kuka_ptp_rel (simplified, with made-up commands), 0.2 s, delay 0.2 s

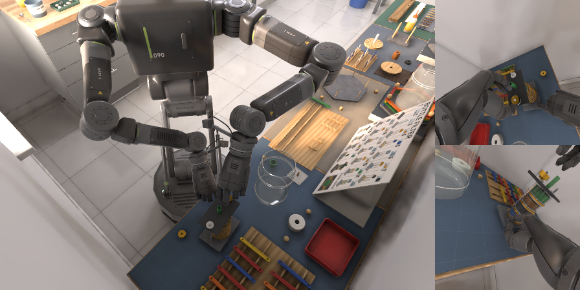R joints 71 1 -121 88 -165 68 -68, 432 97 10, 20 5 -98, 96 21 20, 0, tips 32 78 95, 29 110 121, 6 40 64, -10 37 59, -22 37 54. L joints 83 47 -90 106 59 -57 42, 508 143 206, 0 0 -100, -90 43 0, 34, tips 15 -22 125, 24 -71 125, 6 -71 126, -9 -41 66, -21 -39 60. Torso joints 374. Base. Camera 865 92 893, -61 4 -79, 9 100 -2

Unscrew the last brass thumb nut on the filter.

L: PTP_REL {A1 -1.14, A2 -0.23, A3 -0.28, A4 -0.82, A5 -1.00, A6 1.04, A7 -0.06}
L: GRIP(33.5)
